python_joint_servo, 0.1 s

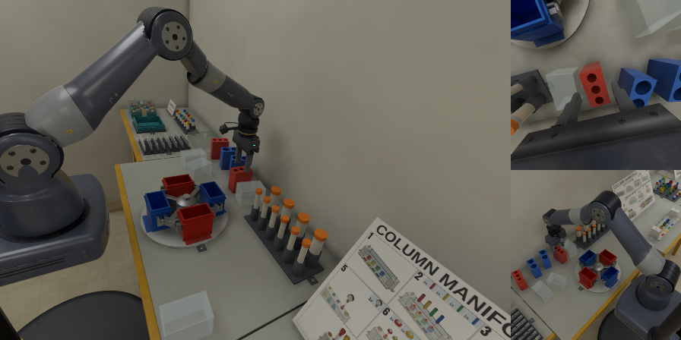R joints -10 57 61 0 63 8, 624 103 913, 0 0 -100, -3 100 0, 58. Torso joints 540. Base. Camera 195 -583 1363, 50 70 -50, 85 -50 15
arm.servo_j([-0.178, 0.993, 1.058, 0.006, 1.094, 0.142])
arm.gripper.move(0.058)
torso.move(0.540)
base.move(0.000, 0.000, 0.000)

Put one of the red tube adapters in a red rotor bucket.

arm.servo_j([-0.179, 1.001, 1.062, 0.007, 1.081, 0.142])
